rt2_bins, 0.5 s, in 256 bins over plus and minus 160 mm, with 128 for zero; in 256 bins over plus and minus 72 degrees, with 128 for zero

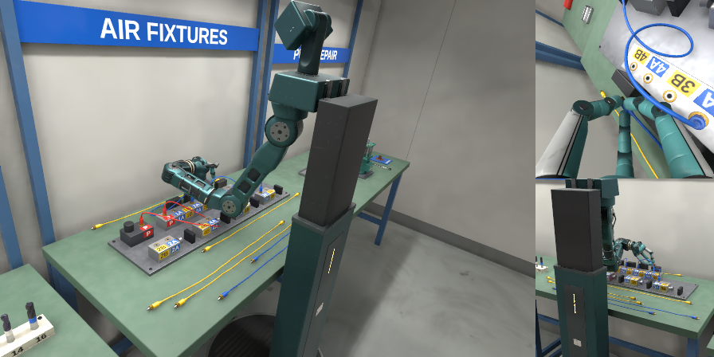R 466 -90 96, 2 -76 -64, -3 64 -76, 10, tips 0 -13 152, 6 4 151, -17 10 155. Base. Camera -463 875 730, 50 -76 -41, -80 -59 12

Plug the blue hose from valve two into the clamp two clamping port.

0 128 128 135 128 128 128 244 128 128 128 133 131 130 132 126 126 128 128 128
